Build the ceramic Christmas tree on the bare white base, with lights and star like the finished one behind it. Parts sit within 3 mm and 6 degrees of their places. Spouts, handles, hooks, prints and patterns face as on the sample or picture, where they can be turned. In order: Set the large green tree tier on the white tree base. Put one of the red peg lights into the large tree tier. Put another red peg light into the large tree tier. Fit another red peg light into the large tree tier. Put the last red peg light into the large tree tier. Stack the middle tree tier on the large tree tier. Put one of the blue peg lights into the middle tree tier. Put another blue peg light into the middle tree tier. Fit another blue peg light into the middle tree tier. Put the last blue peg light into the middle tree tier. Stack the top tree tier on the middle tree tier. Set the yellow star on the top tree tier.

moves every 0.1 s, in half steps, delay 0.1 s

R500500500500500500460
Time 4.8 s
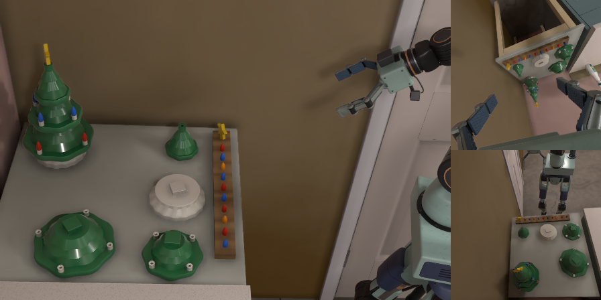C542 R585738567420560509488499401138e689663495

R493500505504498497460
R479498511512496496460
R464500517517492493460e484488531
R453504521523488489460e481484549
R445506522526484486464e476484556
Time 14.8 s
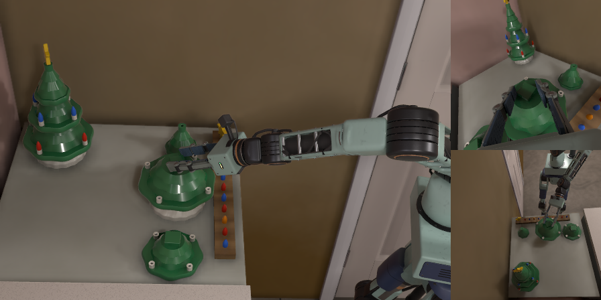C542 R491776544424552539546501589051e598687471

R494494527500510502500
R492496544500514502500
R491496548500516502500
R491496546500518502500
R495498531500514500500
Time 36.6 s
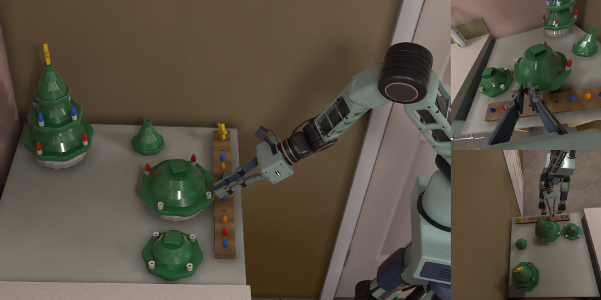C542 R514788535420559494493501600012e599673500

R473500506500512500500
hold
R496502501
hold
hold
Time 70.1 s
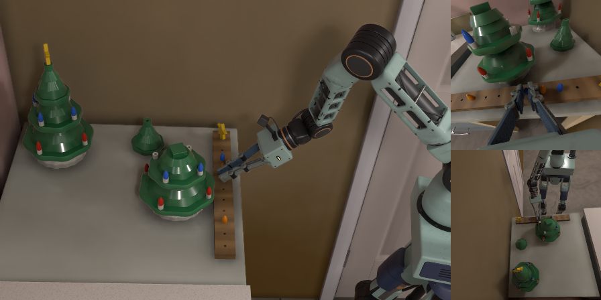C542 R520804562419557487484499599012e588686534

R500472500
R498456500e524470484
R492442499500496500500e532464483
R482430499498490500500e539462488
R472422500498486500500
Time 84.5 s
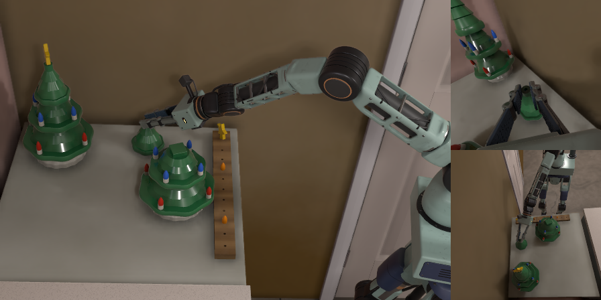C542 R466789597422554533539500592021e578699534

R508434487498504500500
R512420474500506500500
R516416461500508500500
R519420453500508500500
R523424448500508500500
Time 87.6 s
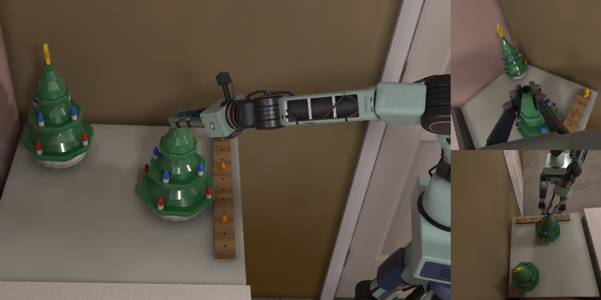C542 R490744544434554552563501578021e611673477

hold
hold
hold
R500496498500496500500
R500494498500490500500
R502494502500484500500
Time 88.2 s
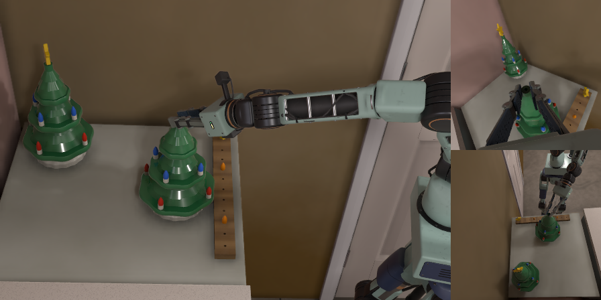C542 R490744544434554551562501579021e612672477

R503498504498478500500
R502500502498472500500
R502500502500468500500
R500500502500466500500
R500498502500466500500
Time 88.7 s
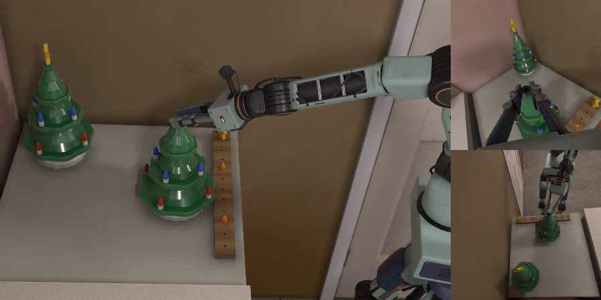C542 R490743544422554533540501592021e617664495

R502496502500468500500
R502494500500470500500e517484588
R500496502500470500500
R500500502500468500500
R501500504500468500500
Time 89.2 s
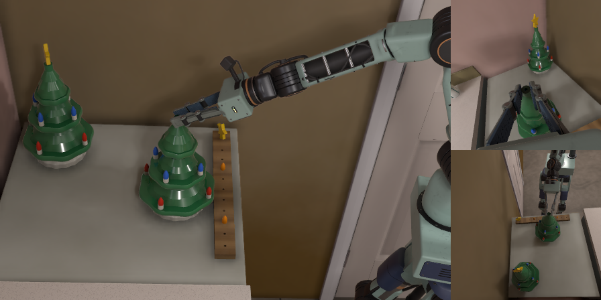C542 R490742545416554512514500599021e620660514

R502500502500472498500
R500502500500480500500
R500502500500486500500
R500500502500490500500
hold
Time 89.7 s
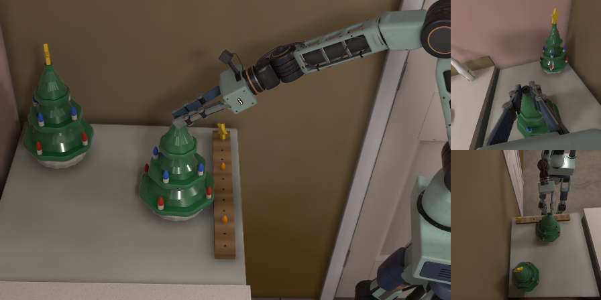C542 R490742545416554491490500599021e618661522

hold
hold
R500500500
R500502500500502500500
R500506500
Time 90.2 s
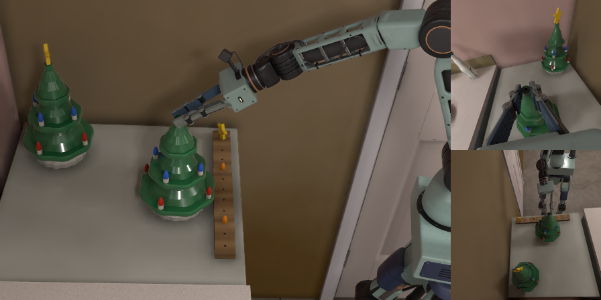C542 R490743545416554490489500599021e618661522

R500510500
R500512500
R500510500
R502510500
R500510500
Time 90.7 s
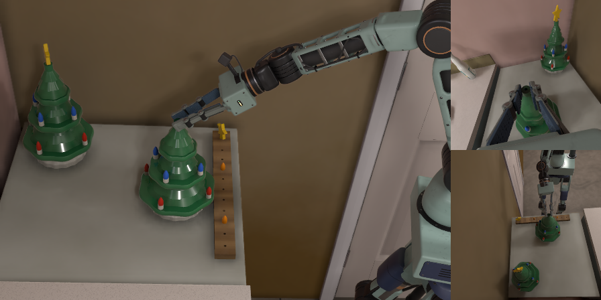C542 R490745545416554491489500599021e617662522

R500506500
hold
hold
R500502500500500500511
hold
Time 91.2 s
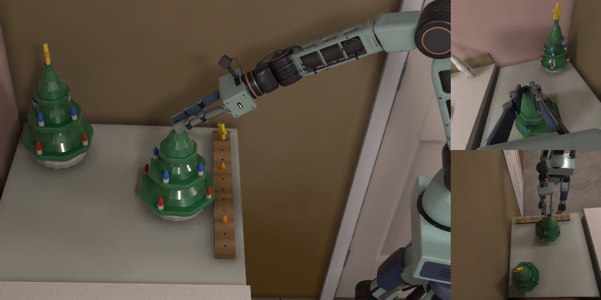C542 R490746545416554491489500599021e617662522

R500500500
hold
R500492500
R500478500
R503462508500504500500
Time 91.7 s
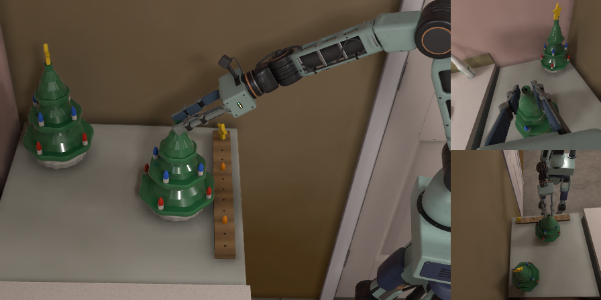C542 R490745545416554491489500599032e618661522

R509448519500508500500
R520454539500516500500
R534482566500528498500
R543510583500534498491
R541530585500532500500
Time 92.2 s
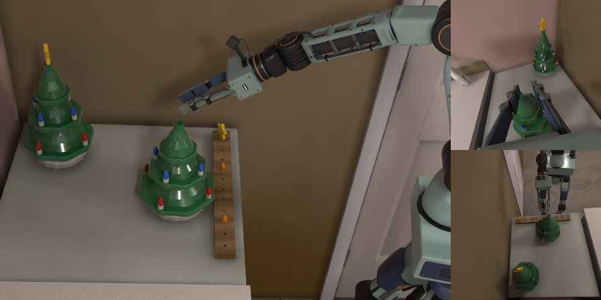C542 R496737556416554505506501600032e626658520

R538546581500532500500
R538556577500532498500
R537560571500532498500
R535564572500534498500
R532566568500534498500
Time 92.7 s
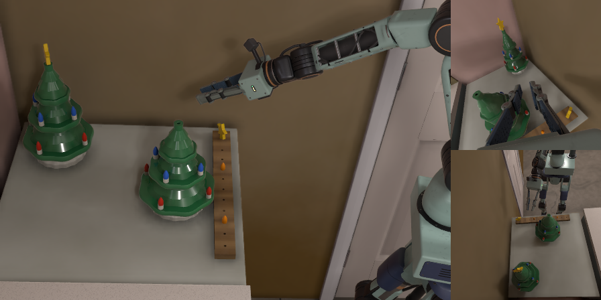C542 R507751578422555529536501593023e619661518

R530568566500536500500
R527564559500536500500
R524564553500536498500
R521564547500538498500
R518562540500538500500
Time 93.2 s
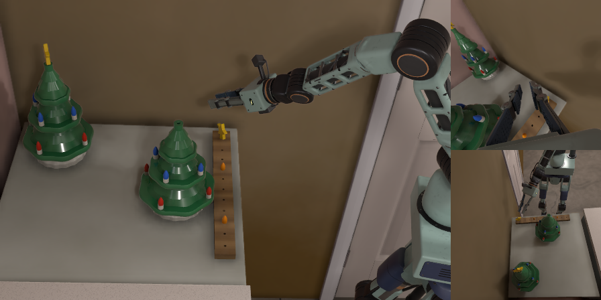C542 R515769594436557552564502577023e599672507

R515560532502536500500
R510554527502536500500
R507550519500534498500
R504542512500530500500
R503536508500522500500
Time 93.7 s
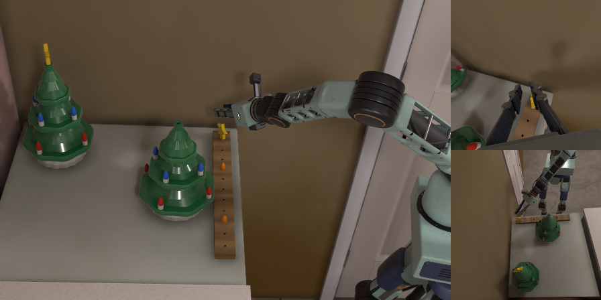C542 R518784602457557570585501552023e582693491

R501534504500512500500
R501524504
R500512500
hold
hold
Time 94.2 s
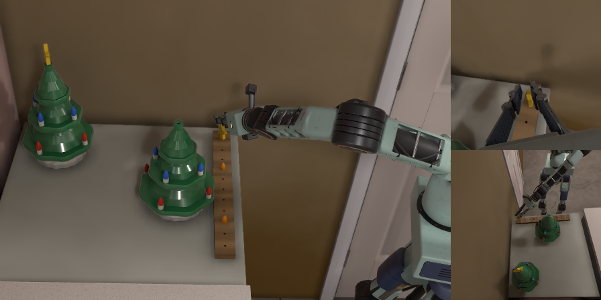C542 R518791603462557573589501545023e578700489

hold
R502512500
R502526500
R500536500
R500538500
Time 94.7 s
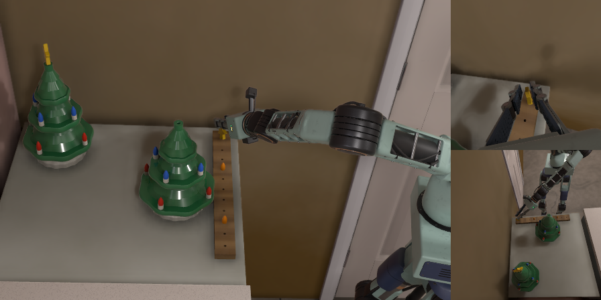C542 R518796603462557573589501545023e576703489

R500530500
R500518502
R500508500
hold
hold
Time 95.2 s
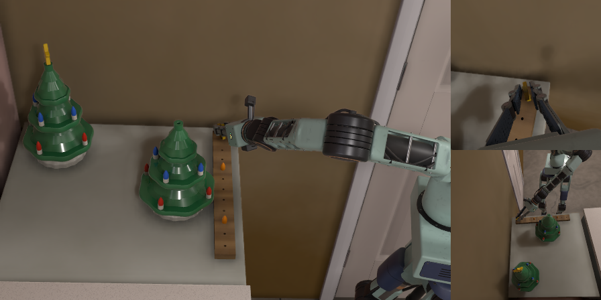C542 R518800603462557573589501545023e574706489

R500500500500500500477
hold
hold
hold
hold
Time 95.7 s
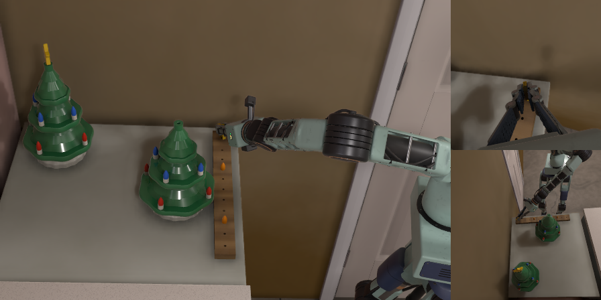C542 R518800603462557573589501545010e574707489

hold
hold
hold
R500486500
R500468500
R499448496
